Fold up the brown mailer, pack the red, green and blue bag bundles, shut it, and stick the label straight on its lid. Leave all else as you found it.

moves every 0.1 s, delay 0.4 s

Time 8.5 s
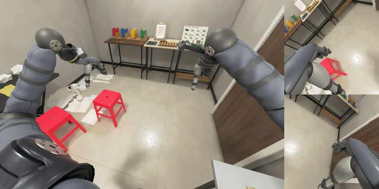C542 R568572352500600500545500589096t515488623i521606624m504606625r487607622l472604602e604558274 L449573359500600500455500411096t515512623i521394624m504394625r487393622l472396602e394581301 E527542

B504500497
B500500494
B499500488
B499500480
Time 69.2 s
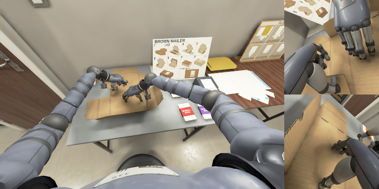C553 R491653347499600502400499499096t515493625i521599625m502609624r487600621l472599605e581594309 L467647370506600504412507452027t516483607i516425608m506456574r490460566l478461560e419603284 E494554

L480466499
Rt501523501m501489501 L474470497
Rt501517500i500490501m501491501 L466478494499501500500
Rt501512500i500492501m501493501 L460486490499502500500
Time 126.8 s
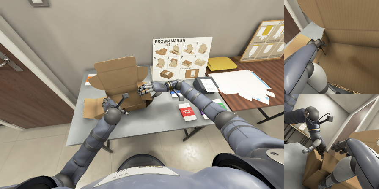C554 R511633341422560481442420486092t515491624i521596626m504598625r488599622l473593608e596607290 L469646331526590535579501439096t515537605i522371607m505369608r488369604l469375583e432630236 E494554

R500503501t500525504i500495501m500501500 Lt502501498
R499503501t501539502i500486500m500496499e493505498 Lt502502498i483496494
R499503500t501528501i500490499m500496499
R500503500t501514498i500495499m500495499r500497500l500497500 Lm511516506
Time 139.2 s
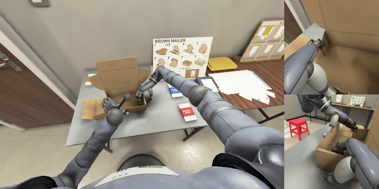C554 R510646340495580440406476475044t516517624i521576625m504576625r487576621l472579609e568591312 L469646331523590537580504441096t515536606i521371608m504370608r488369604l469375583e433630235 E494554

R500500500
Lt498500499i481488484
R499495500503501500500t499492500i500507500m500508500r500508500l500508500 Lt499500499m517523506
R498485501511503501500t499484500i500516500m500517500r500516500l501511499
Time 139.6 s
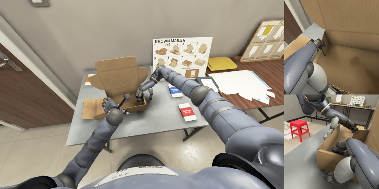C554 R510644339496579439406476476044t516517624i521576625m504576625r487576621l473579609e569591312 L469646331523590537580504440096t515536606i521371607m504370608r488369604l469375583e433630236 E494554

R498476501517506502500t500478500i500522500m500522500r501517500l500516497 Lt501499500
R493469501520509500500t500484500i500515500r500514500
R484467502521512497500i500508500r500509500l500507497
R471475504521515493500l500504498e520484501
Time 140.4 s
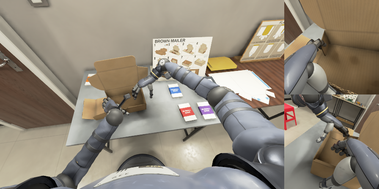C554 R506632341491593465403484482089t515495624i521599626m504599625r487597621l472596606e587588309 L469646331523590537580504440096t515536605i521370607m504370608r488369604l469375583e433630236 E494554

R484504502 Lm517523507
Lt500500501
R501501500
hold
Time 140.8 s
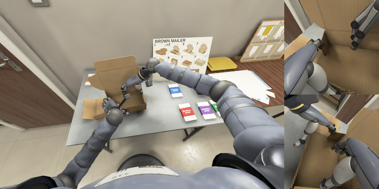C554 R489631344500600494400500506090t515494624i521600626m504599625r487600622l473597606e584583313 L469646331523590537580504440096t515536606i521370607m504370608r488369604l469375583e433630236 E494554

hold
R500516500
R500532501
R500539501
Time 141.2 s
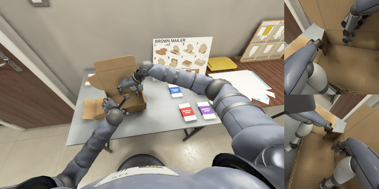C554 R485632345502600500401502512090t515494624i521600626m504599625r487600622l473597606e581583314 L469646331523590537580504440096t515536607i521370607m504369608r488369604l469375583e433630235 E494554

R501536502 Lt501500499
R501529501 Li481489486
R500521500 L499500499500501499500
R499514500 L497496497500506499500m516524507
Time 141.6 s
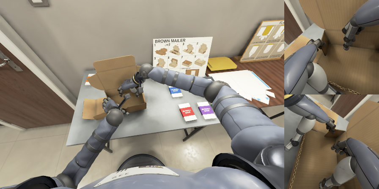C554 R485638345502600500401502512090t515494624i521600626m504599625r487600622l473597606e581586313 L469646331523590537580504440096t515536607i521370607m504369608r488369604l469375583e433630236 E494554

R500511499 L494490495500511498500e476494497
R500510500 L492479494500510498500t499500500e476493500
R501511500m500502501 L492470495501506499500
R503513499i500500499m499504502 L492462497502503500500
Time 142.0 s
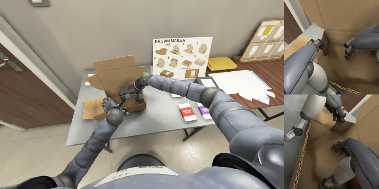C554 R485650346502600499401502512090t515494624i521600626m504599625r487600622l473597606e579591310 L469646330523590537580504440096t516536606i521370607m504369608r488369604l469375583e433630235 E494554

L491463497501503501500i491495493m511507501
R503511500499500497500i500499499 L487477497496510504500i501508507m497489497
Rt501499500m499502502 L484489496492519506500i504510509m494486496
L482497495490524507500i505509508m493486495e461482508
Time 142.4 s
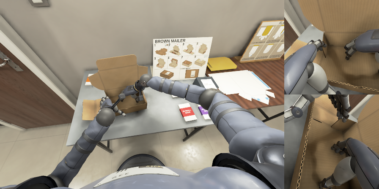C554 R485653346499600500401499511090t515494624i521600626m505598624r487600622l473597606e579593310 L467639328529590532572501430096t515536606i516367605m508380613r488369604l469375583e425628236 E494554

Ri500501501 L482499494491526506500m496490495
Rm499503502 L482500494491527505500
Rm498504502 L483500495492527504500
Ri500499500 L483501495493527502500
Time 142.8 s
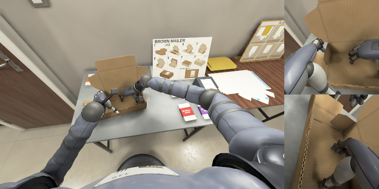C553 R484653346499600501401499511089t515495624i521599625m505599624r487600622l473597606e578593310 L461628326529593524560501420096t515536606i519365603m507380613r488369604l469375583e418625241 E494554

L483501494494528500500i499501500
L483501493496528499500
Rt501499500m498504502 L483501493497528498500m501499500
Rm498505502 L483501493499528496500
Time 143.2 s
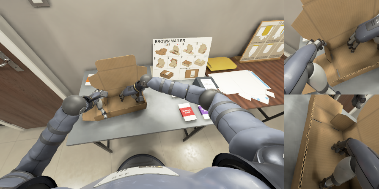C553 R484652346499600501401499511090t515495625i521600626m505598625r487600622l473598606e578593310 L454628322526597501526494404096t515536606i522369607m503370608r488369604l469375583e402616242 E494554

L483501493500528495500
L482501493502528494500
L482501493504528493500
Rm498506501 L482501492506527492500e494493490
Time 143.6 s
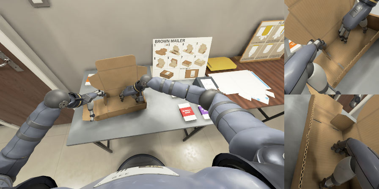C553 R484652346498600501401498511089t515494625i521599626m504598625r487600622l473598606e578593310 L447628318523596484485488402096t515536606i521370607m503370608r488369604l469375583e390606239 E494554

Rt500499499 L482501492507526491500e497498491
Rm497506500 L482501491509525491500e499500491
L482501491512525491500
Rm497506500 L482501491514523490500
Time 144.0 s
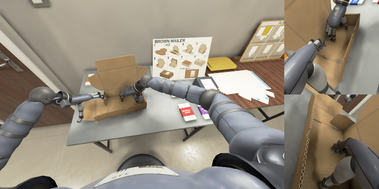C553 R484652346498600501401498511090t515494625i521599626m504598626r487600622l473598606e579593310 L440628314522595478446494416096t515536606i521370607m504369608r488369604l469375583e383598235 E494554

L482502491515522490500
L481502491517520490500
Rm498506501 L482502492518518491500
Rt501500501 L489501495512511495500
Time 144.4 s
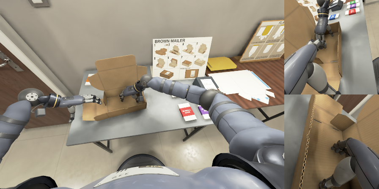C553 R484652346498600501401498511090t515494624i521599626m504599625r487600622l473598606e579593310 L432627309527595483419512442096t515536606i521370607m504369608r488369604l469375583e382597231 E494554

Rm498507501 L496501499
hold
hold
Rt501500500
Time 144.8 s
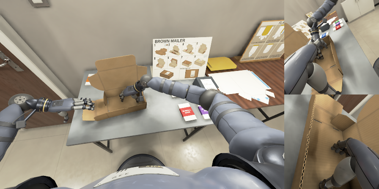C553 R484652346498600501401498511091t515494624i521599626m504599625r487600622l473598606e579593310 L425628305538593497410535473096t515536606i521370607m504369608r488369604l469375583e384599227 E494554

hold
L499502503
L498502504
hold
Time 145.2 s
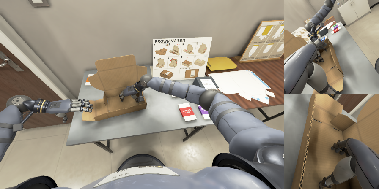C553 R484652346499600501401498511090t515494625i521599626m504599625r487600622l473598606e578593310 L425627305538592499410537478096t515536606i521370607m504369608r488369604l469375583e384600226 E494554

Rt501500499m498507501
hold
hold
Lt502499501i500499500
Rm498507501 Lt526482510i501497499m500497501r500499500
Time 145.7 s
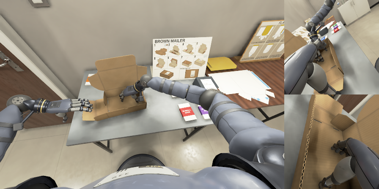C553 R484652346499600501401498511090t515494625i521599626m504599625r487600622l473598606e578593310 L424628305538592499410537478096t515536606i521370607m504369608r488369604l469375583e384600227 E494554

Rt500500501 Lt556451508i503494497m500493501r499498500l499500500
Lt565418492i504489492m500483497r497491497l496501501
Lt538399468i504492493m501481493r496490496l493502502
Lt490405460m501488495r496490495l492502501
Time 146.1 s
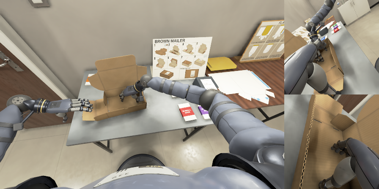C553 R484652346498600501401498511091t515494624i521599626m504599625r487600622l473598606e579593310 L424628305538592499410537478096t516535607i521370606m504369608r488369604l469375583e384600227 E494554

Lt472438471i501497497
Rm498508501 Lt477472486i501499500
Lt492497503i501505506m500517514r500506505l499500501
Lt492509513i502513513m500565523r502544523l501512510
